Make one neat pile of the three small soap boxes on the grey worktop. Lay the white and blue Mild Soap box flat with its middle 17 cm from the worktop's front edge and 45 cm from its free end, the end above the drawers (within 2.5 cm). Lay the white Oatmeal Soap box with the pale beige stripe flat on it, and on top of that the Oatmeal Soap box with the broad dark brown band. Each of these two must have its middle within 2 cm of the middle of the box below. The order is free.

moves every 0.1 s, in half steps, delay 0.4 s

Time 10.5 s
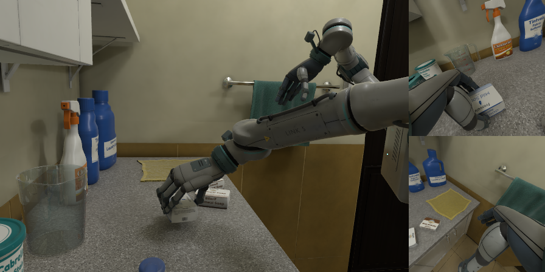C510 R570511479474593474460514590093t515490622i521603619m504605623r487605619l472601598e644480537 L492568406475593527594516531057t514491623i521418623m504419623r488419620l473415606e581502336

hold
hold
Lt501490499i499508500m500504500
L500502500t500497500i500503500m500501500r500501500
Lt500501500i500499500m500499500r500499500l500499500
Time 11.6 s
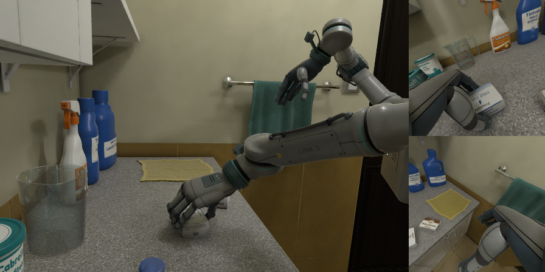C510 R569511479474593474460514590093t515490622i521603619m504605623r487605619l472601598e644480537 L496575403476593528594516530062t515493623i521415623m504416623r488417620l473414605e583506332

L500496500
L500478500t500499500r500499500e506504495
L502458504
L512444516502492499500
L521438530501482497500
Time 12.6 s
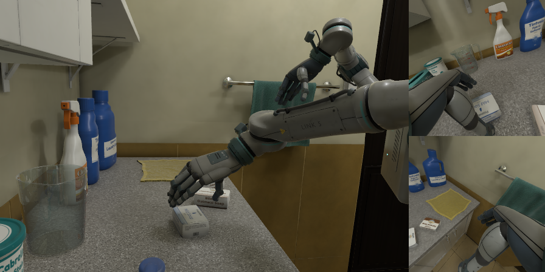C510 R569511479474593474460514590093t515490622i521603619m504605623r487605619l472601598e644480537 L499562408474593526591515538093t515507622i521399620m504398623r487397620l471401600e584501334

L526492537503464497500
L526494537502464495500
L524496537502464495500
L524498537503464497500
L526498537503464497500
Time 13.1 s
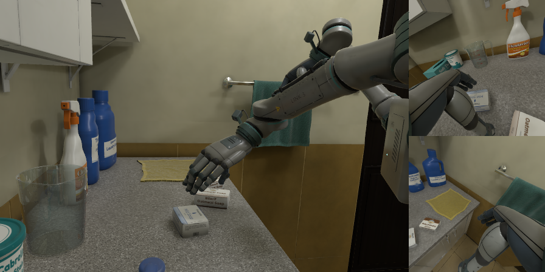C510 R569511479474593474460514590093t515490622i521603619m504605623r487605619l472601598e644480537 L506558418469594518572511569093t515507622i521399620m504398623r487397620l471401600e576484355

L525500535503466497500
L525502535504466498500
L523504536504464498500
L522508534504466498500
L517518527502474499500
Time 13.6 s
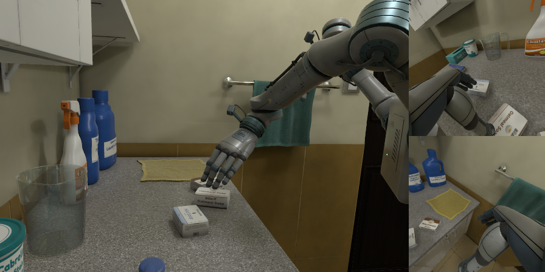C510 R569511479474593474460514590093t515490622i521603619m504605623r487605619l472601598e644480537 L512557427468594510547507588093t515507622i521399620m504398623r487397620l471401600e572480370

L513524518502484499500
L506516508
hold
L500500500
hold
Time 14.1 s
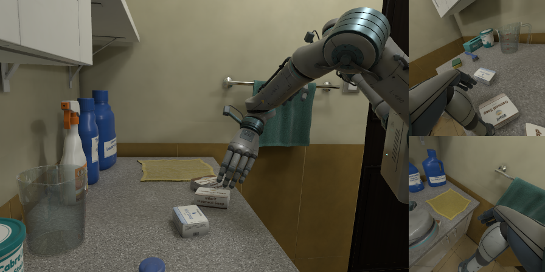C510 R569511480474593474460514590093t515490622i521603619m504605623r487605619l472601598e644480537 L518560436467594503520504598093t515507622i521399620m504398623r487397620l471401600e569480386

L500500500
hold
L494508501t500488500i500508502m500512500r500512500l501509504
L485520507499502498500
L476536511497504499500t500488500m500512500r500511500l501509504
L466552513498504501500t500489500i500514502m500512500r500510499l500507503
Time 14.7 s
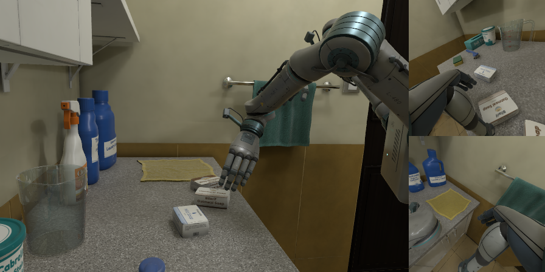C510 R569511479474593474460514590093t515490622i521603619m504605623r487605619l472601598e644480537 L519562436467594503519503598093t515507622i521399620m504398623r487397620l471401600e568482387

L468556512500504500500t500490500i500514501m500512500r500511500l500508503
L477544506m500510500r500511500l500509503
L487526501t500505500i500502500m501500500r500505500l500504501
Lt500499500i500503501m500500499r500500499l500504501
L498504501t500492499i500505500m500500499r500500499
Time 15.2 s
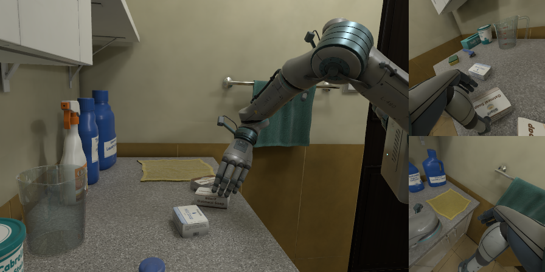C510 R569511479474593474460514590093t515490622i521603619m504605623r487605619l472601598e644480537 L514569438467594503521504598067t515493622i521409622m504412623r487411620l472411604e564486391

Lt500487499i499508500m500503499r500502500
Lm500503500r500502500
Lt500487499i500512500m500507500
Lt500487498
Lr500502500
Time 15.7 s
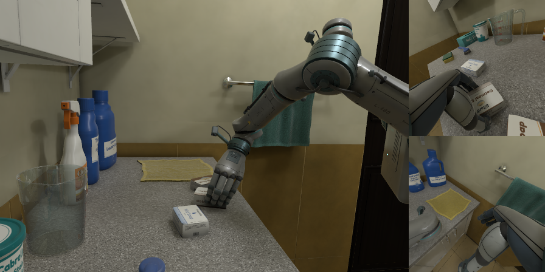C510 R569511479474593474460514590093t515490622i521603619m504605623r487605619l472601598e644480537 L510575439468595504522504598059t515492622i521418623m504418622r487419619l472419607e562491393

Lm500505499l501501500
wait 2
L499480498500502500500t499487498l500499500
L497460495500506500500
L493452485500516500500e513476461
L490456474500528500500
L487466466500534500500
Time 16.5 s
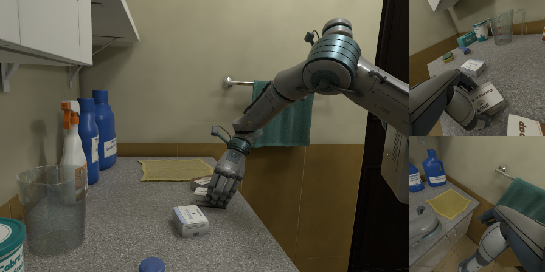C510 R569511479474593474460514590093t515490622i521603619m504605623r487605619l472601598e644480537 L511575439468595504522504597057t516490623i521418623m504419623r487420619l473420607e562490392

L485474463500536500500
L484480461500536500500
L482484460500536500500
L481488458501536502500
L482492456500536500500
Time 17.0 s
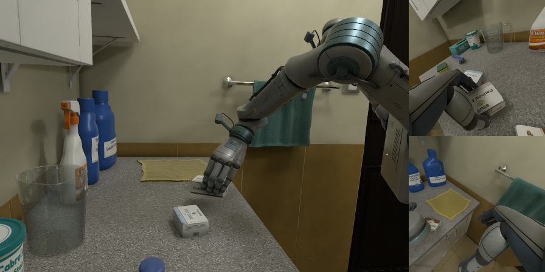C510 R569511479474593474460514590093t515490622i521603619m504605623r487605619l472601598e644480537 L508565434469595510540504592057t516491623i521418623m504419623r487420619l472419607e566485381

L482494456500536500500
L483494457500536500500
L482496456500536500500
L481498458500536500500
L481500458501536502500
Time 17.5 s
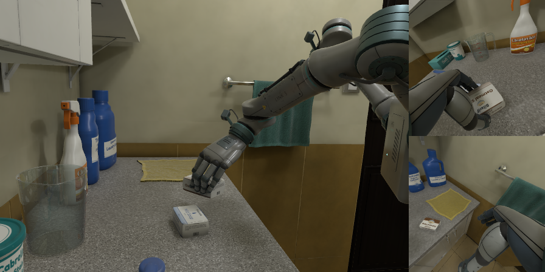C510 R569511479474593474460514590093t515490622i521603619m504605623r487605619l472601598e644480537 L504561423474595520569504573057t515491623i521419623m504419623r487420619l472419607e572486360

L480504456501536502500
L483516457500528500500
L485528463500518500500
L490530478500510500500
L496524491
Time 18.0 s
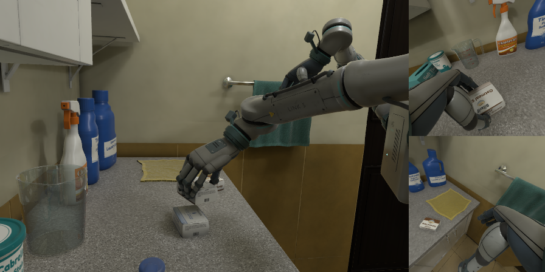C510 R569511479474593474460514590093t515490622i521603619m504605623r487605619l472601598e644480537 L499560412483595527589504545057t515491623i521419623m504419623r487420619l472419607e580496340

L499512498
L501504502
hold
hold
L500502500t499490499i499508500m500504500
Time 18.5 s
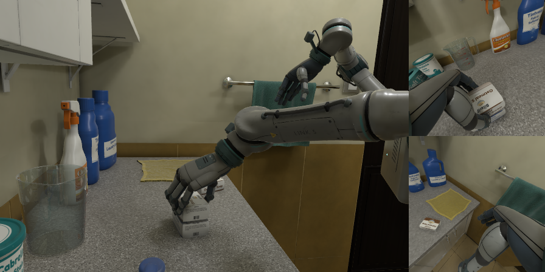C510 R569511479474593474460514590093t515490622i521603619m504605623r487605619l472601598e644480537 L496566404487595529595504530057t515491623i521419623m504419623r487420619l472419607e583506332

L500500500t499497500i500503500m500501500r500501500
Lt500501500i500499500m500499500r500499500l500499500
Lt500503500i500497500m500497500r500497500l500497499
Lt500505500i500495500m500495500r500494500l500495499
Lt500515499i500483497m500483500r500482500l500484494
Lt500515499i500483497m500482500r500482500l500487495
Lt500510499i500488497r500488500
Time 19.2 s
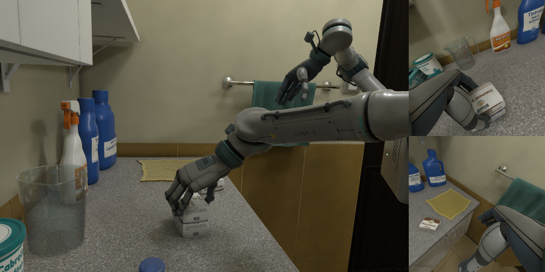C510 R569511479474593474460514590093t515490622i521603619m504605623r487605619l472601598e644480537 L496566404487595529595504530059t515492623i521417623m504418623r487419619l472418606e583506332

L500498500i500496499r500495500l500495497
Lr500497500
hold
Lt500499500l500501501
Lt500499500
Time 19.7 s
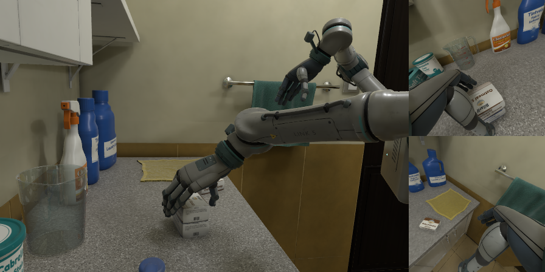C510 R569511479474593474460514590093t515490622i521603619m504605623r487605619l472601598e644480537 L496566404487595529595504530093t515508622i521399620m504399623r487400619l472403601e583506332

Ll500501501
L501488502l500499499
L501468502e506504493
L502450514500502500500e498502501
L507440539496508500500e489476518
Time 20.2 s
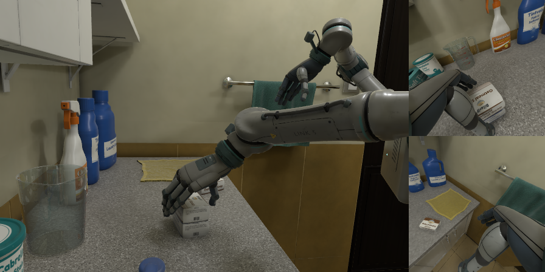C510 R569511479474593474460514590093t515490622i521603619m504605623r487605619l472601598e644480537 L496566404487595529595504530093t515507622i521399620m504398623r487397619l472402600e583506332

L510446555491518500500e486454531
L510468559487526500500e484454536
L511486557482530499500e480464538
L509496553482532499500e481470535
L510500555483532501500
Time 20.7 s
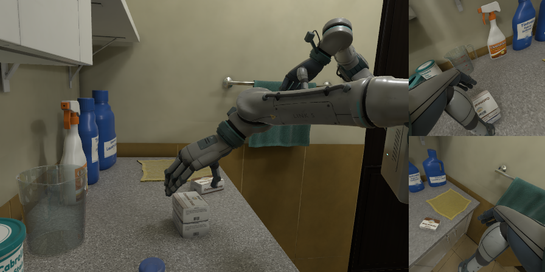C510 R569511479474593474460514590093t515490622i521603619m504605623r487605619l472601598e644480537 L497555409488595528597504526093t515507622i521399620m504398623r487397619l472401600e583504334

L512504554484532503500
L511504557485532505500
L511506557485532505500
L512506554485530507500
L512504554484532508500
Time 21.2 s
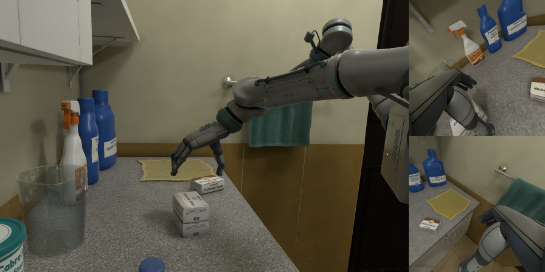C510 R569511479474593474460514590093t515490622i521603619m504605623r487605619l472601598e644480537 L500553426495599513600506493093t515507622i521399620m504398623r487397619l472401600e577492346

L513504556484532509500
L513504556486530509500
L514506553486530509500
L512506554487532510500
L512508554488532512500
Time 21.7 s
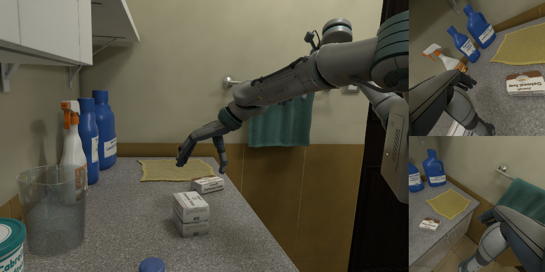C510 R569511479474593474460514590093t515490622i521603619m504605623r487605619l472601598e644480537 L503554439491600500594508466093t515507622i521399620m504398623r487397619l472401600e573488355

L514508553489532514500
L514510553489530514500
L514514553489530514500
L513522547492526512500
L510530535495518509500
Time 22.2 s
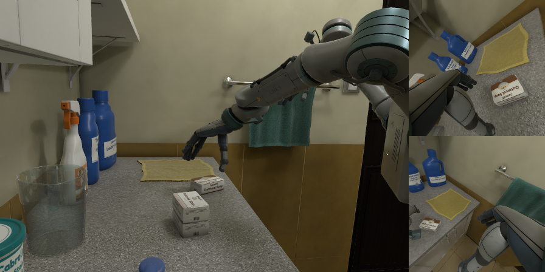C510 R569511479474593474460514590093t515490622i521603619m504605623r487605619l472601598e644480537 L506556455479597491576511436093t515507622i521399620m504398623r487397619l472401600e569485367

L506526522
L500512509501502502500
hold
hold
hold
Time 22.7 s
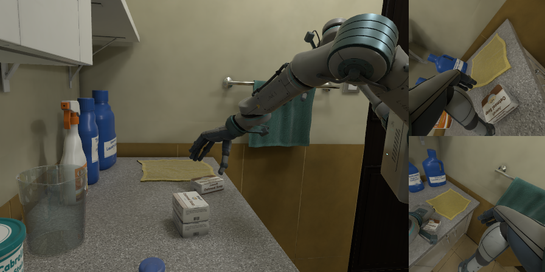C510 R569511479474593474460514590093t515490622i521603619m504605623r487605619l472601598e644480537 L508562466468594489561512422093t515507622i521399620m504398623r487397619l472401600e566486375

L500514500500502500500t500488500i500511503m500511500r500512500l500509504
L499530503
L500544504499504498500t500489500i500511503m500511500r500511500l500508504
L500552504499506498500t500489500i500512501m500511500r500511500l500507503
L501546502t500491500i500512501m500512500r500511500l500507502
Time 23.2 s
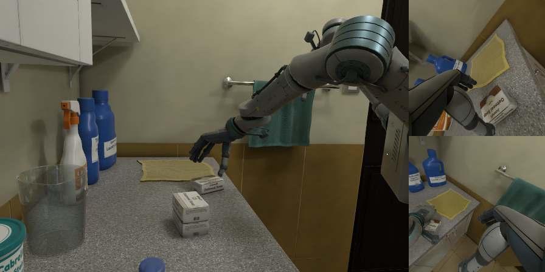C510 R569511479474593474460514590093t515490622i521603619m504605623r487605619l472601598e644480537 L508562467467594490561513422093t515507622i521399620m504398623r487397619l472401600e566486376

L501534502t500492500i500510500m500511500r500511500l500510503
L503518501t500502500i500498500m500497500r500502500l500503501
L502508499t501495500i499500500m500496499
Lt502489499i500502500m500498499r500497500
Lt501490499i500505500m500502499r501502500
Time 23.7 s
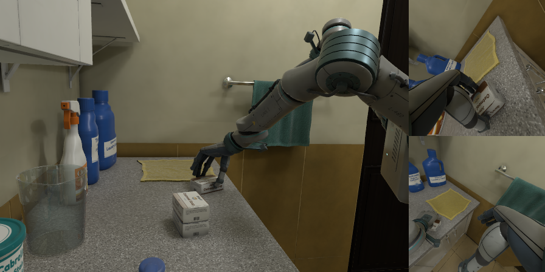C510 R569511479474593474460514590093t515490622i521603619m504605623r487605619l472601598e644480537 L508574468468594491558512420059t515491622i521417623m504417623r487417620l472415605e562491378

Lt501487499i500511500m500507500r501502500l500504501
Li500512500m500508500l500505501
Lt501487499m500506500
Lr500503500
Lt501486498i500509500
hold
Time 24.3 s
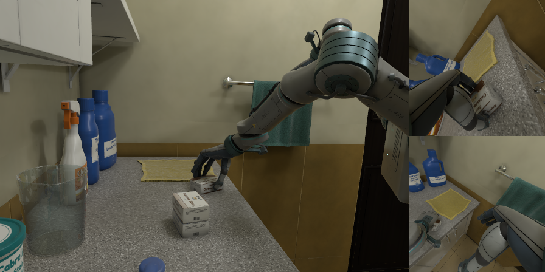C510 R570511479474593474460514590093t515490622i521603619m504605623r487605619l472601598e644480537 L509575468468594491558512420059t515490622i521415623m504416623r487416620l472417606e562492379

L499500498
L499480498
L500456496500496500500
L499436487500486500500
L496430478500474500500
L493442466500468500500
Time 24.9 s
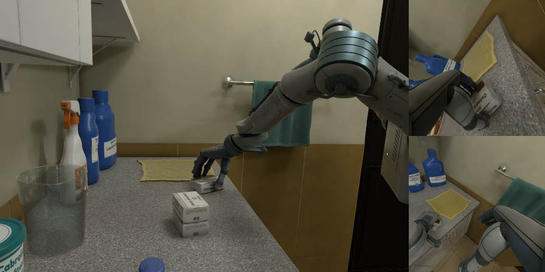C510 R569511479474593474460514590093t515490622i521603619m504605623r487605619l472601598e644480537 L508574468468594490558512420058t516490623i521417623m504417623r487417620l472422607e562491378

L490456454500464500500
L486470447500464500500
L487478442500464500500
L487486442497464499500
L486488440497464499500e510492489
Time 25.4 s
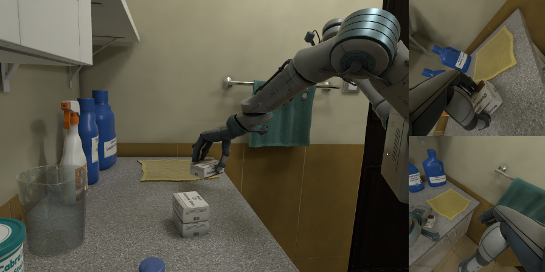C510 R570511479474593474460514590093t515490622i521603619m504605623r487605619l472601598e644480537 L507559461470594485573512433058t516490623i521417623m504417623r487418620l472422607e568483376

L485490439498464501500e509494487
L487492438500466500500e512490492
L488492440500466500500e511488495
L487492438498464501500e510492498
L485492439498464501500e508492498
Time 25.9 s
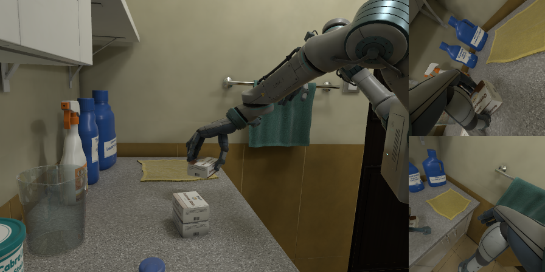C510 R569511479474593474460514590093t515490622i521603619m504605623r487605619l472601598e644480537 L504554445478594475592512462058t516490623i521417623m504417623r487418620l472422607e572479373

L486492440499464498500
L485492439499464498500t499486498
L487496438498464501500
L485498434498464501500
L485502434497466499500
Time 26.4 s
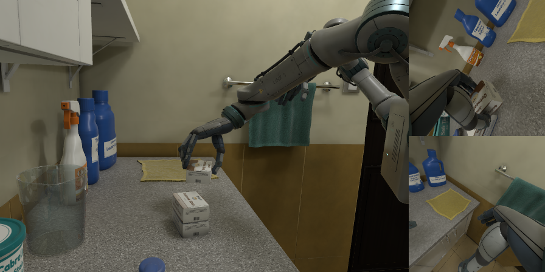C510 R569511479474593474460514590093t515490622i521603619m504605623r487605619l472601598e644480537 L501552427487594470599512494058t516490623i521417623m504417623r487418620l472422607e575476371

L486516440500476500500
L490530450500486500500
L495530469
L498522492
L500512500
